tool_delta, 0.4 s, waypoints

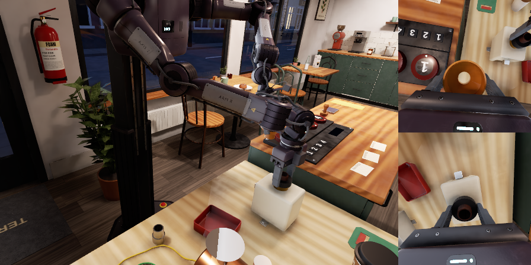R 286 445 600, 0 100 0, 80 0 59, 57. L 307 376 839, 29 92 -26, -66 0 -75, 84. Base. Camera 595, 2 44 90, 100 -5 0

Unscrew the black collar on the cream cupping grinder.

R500499500500500398490 L500500499500500500494
